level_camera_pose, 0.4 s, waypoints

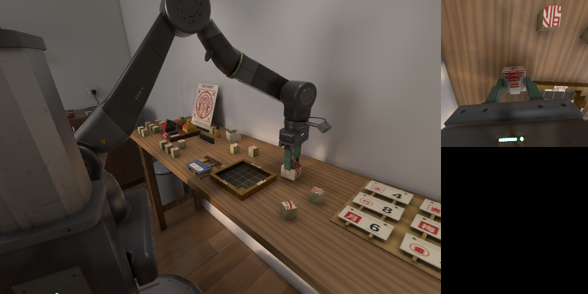R 218 341 603, -1 100 0, -69 -1 -72, 48. Base. Camera 396, -2 41 91, 100 6 0
R554585401499600500431499428048 B500500500

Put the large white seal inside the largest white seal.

R548571415500600500444500417038 B501500500
